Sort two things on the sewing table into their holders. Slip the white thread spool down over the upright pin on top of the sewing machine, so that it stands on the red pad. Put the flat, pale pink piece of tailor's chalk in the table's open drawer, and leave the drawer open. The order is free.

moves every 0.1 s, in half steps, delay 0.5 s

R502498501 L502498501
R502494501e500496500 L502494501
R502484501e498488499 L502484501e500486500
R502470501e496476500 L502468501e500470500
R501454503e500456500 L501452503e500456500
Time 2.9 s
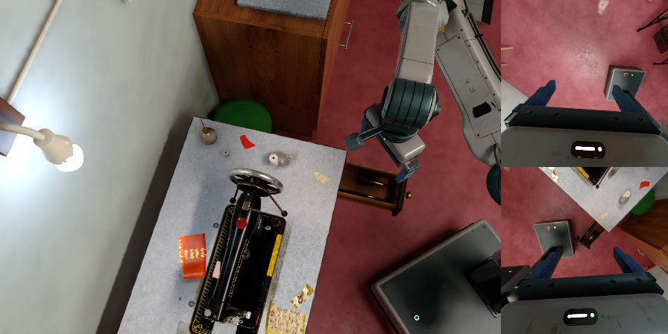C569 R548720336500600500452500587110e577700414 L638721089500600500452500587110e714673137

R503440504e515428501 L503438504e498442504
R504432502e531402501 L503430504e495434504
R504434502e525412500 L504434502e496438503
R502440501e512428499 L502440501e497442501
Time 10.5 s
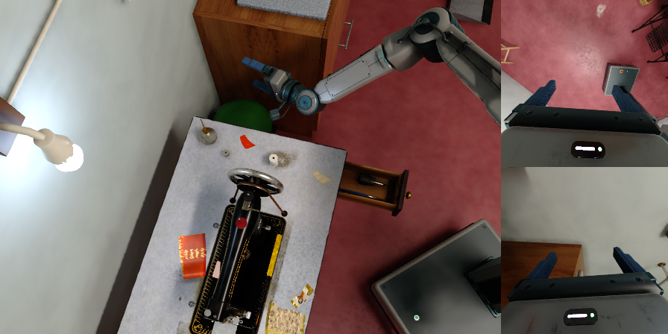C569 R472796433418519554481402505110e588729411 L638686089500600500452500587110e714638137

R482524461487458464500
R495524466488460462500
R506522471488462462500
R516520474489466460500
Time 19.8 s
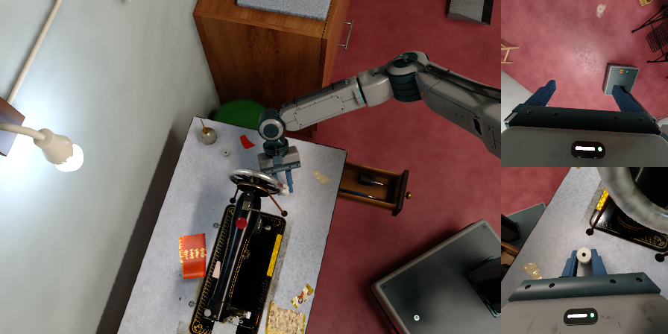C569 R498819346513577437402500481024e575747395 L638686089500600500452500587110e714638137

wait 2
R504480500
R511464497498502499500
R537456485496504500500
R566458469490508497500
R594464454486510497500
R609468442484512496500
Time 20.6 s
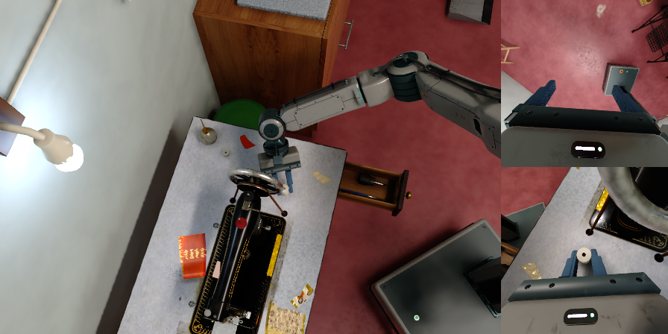C569 R498819346512576437402500481024e575747395 L638686089500600500452500587110e714638137

R608462428486510497500
R594450416490508497500
R565434405497504496500
R541424400505498498500
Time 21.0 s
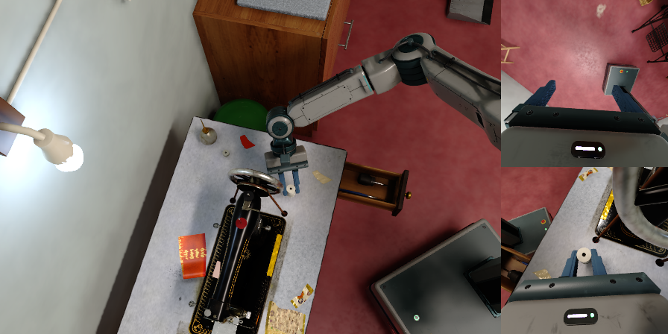C569 R504813343511575434401500484024e578739402 L637686089500600500452500587110e714638137

R515416397509494500500
R498412400512492502500
R482408405514492503500
R471406413516492504500
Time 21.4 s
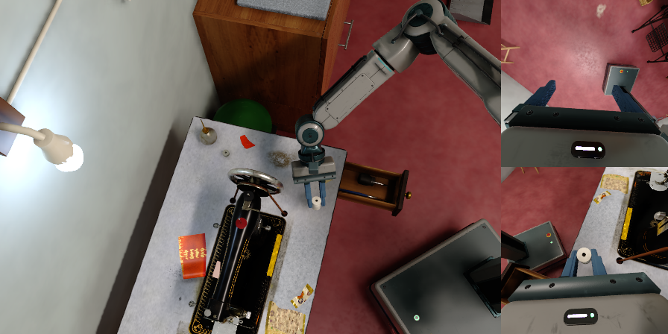C569 R521806331508570429401500489024e582723412 L638686089500600500452500587110e714638137

R455404422516494504500
R441402435514496503500
R425402454510500503500
R413404473505504503500
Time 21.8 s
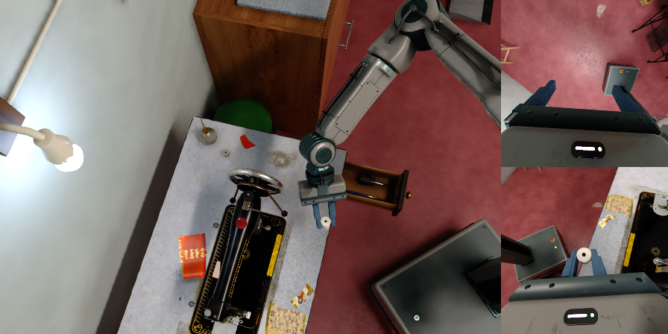C569 R523793314511574433401501486024e577718412 L637686089500600500452500587110e714638137

R403410497502510501500
R398416514499512502500
R393422532496514500500
R389428544493516501500
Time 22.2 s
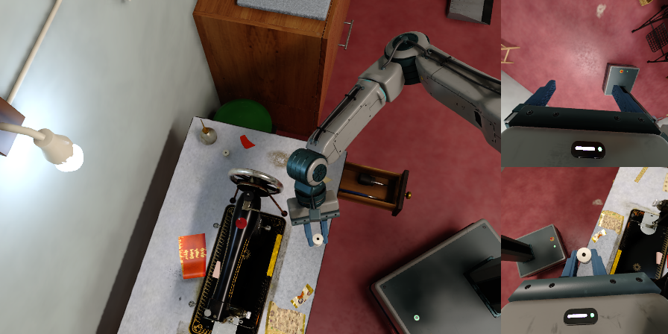C569 R516777301512580441402501482024e573737401 L638686089500600500452500587110e714638137

R389434548493518501500
R394438548492518503500
R405448543493516501500
R422462538495512502500
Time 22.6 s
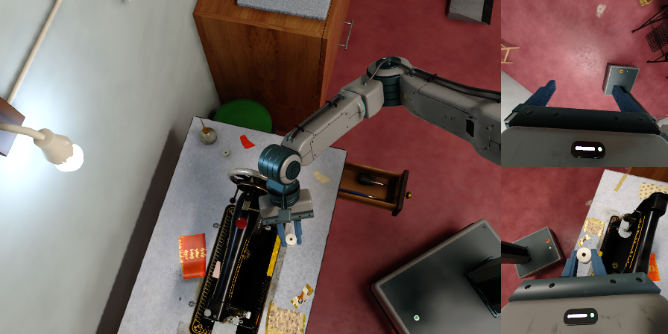C569 R499762300508581441401501487024e562743390 L638686088500600500452500587110e714638137

R448490527497508501500
R471512516
R489522508499504502500
R496518503
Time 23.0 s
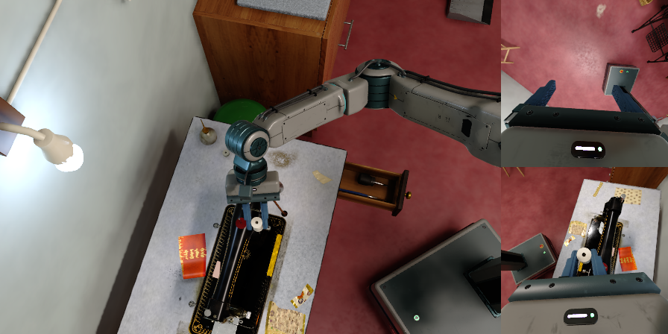C569 R481751308502578437400500497024e554738387 L638686089500600500452500587110e714638137

hold
R502504501
hold
hold
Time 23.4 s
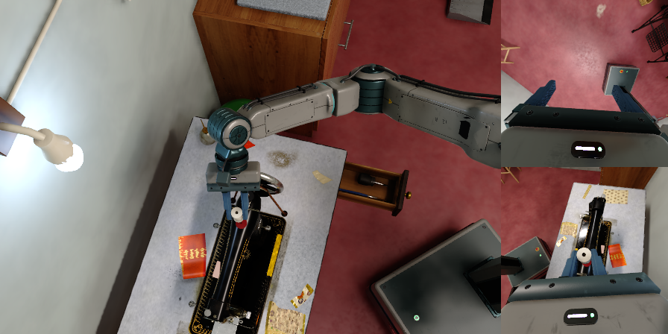C569 R472750312499577436400500501024e550738383 L637686089500600500452500587110e714638137

hold
hold
hold
hold
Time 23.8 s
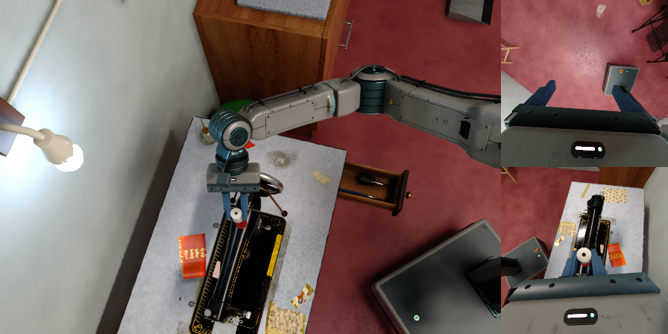C569 R471752312498577436400500502024e550739383 L638686089500600500452500587110e714638137

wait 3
R504500502
R504504502
R505508503
R504510502
R504510502
R502512501
R502512501
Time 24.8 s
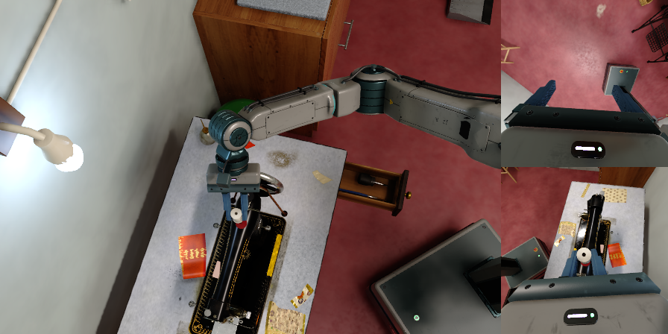C569 R471752312498577436400500502024e550739383 L638686089500600500452500587110e714638137

R502512501
R504512502
R504512502
R504512502
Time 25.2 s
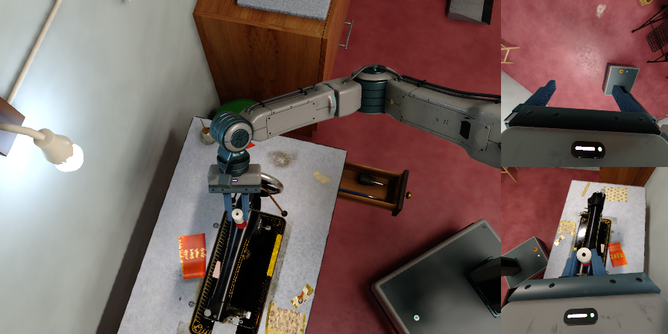C569 R472754312498577436400500502024e551739384 L638686089500600500452500587110e714638137

R502512501
R502512501
R502512501
R502512501
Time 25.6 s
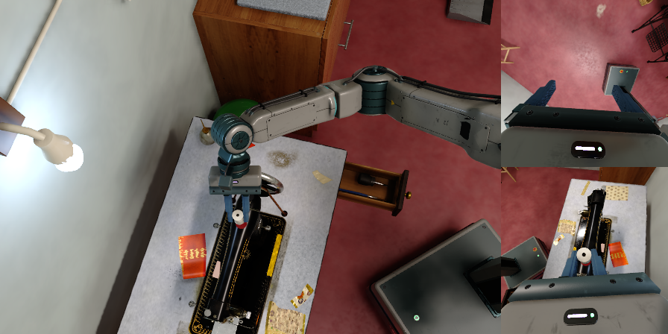C569 R472757312498577436400500502024e552740383 L638686089500600500452500587110e714638137

R502512501
R502510501
R502510501
R502512501
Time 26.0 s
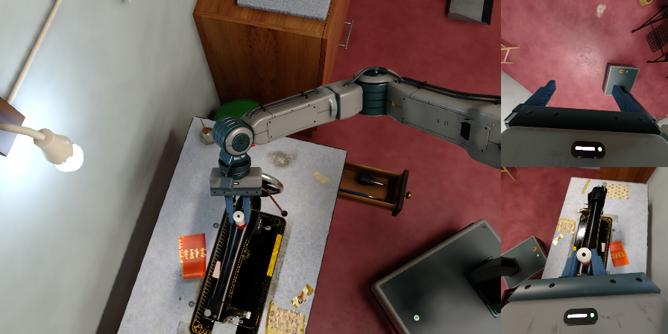C569 R472759312498577436400500502024e552741383 L638686089500600500452500587110e714638137

R502512501
R502512501
R502512501
R504512502
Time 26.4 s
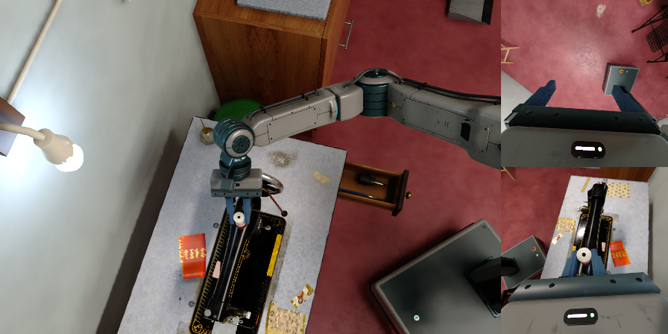C569 R472761312498577436400500502024e553742383 L638686089500600500452500587110e714638137

R503512504
R501510503
R502506501
hold
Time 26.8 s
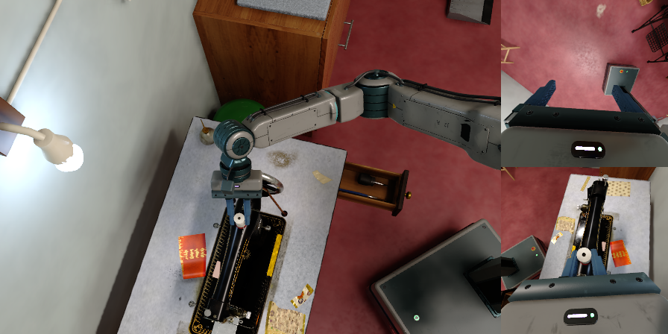C569 R472764312498577436400500502024e553743382 L638686089500600500452500587110e714638137

hold
R502498501
hold
hold
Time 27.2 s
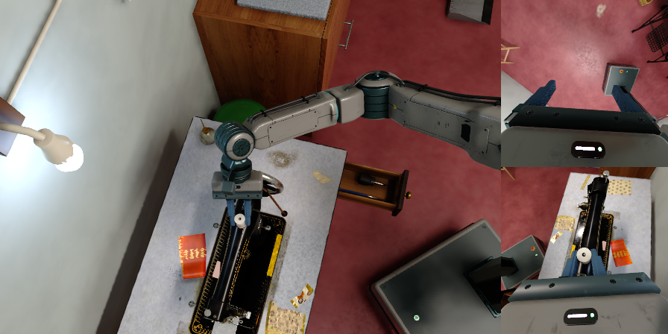C569 R472766312498576436400500502024e554744382 L638686089500600500452500587110e714638137

hold
hold
hold
R502498501500500500520
hold
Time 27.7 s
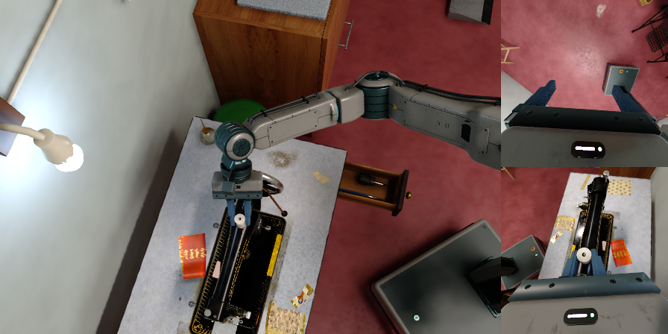C569 R472766312498577436400500502024e554744382 L638686089500600500452500587110e714638137

hold
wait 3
R501496503
R502482513
R503464520
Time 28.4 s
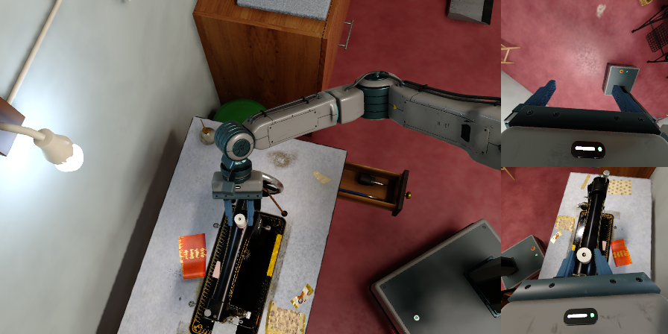C569 R472766312498577436400500502044e554744382 L638686089500600500452500587110e714638137

R502446513497508501500
R501438494497520501500
R501444464495532502500
R499456436495540502500
R500470421493546501500
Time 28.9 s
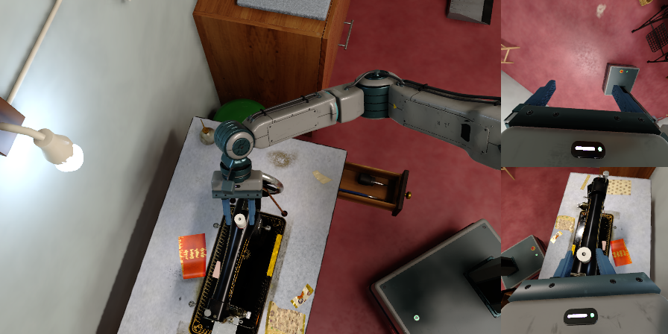C569 R472765313498577436400500502044e554743382 L638686089500600500452500587110e714638137

R501478415492548503500
R506490420494548503500
R512504425494548503520
R522522432495548502500
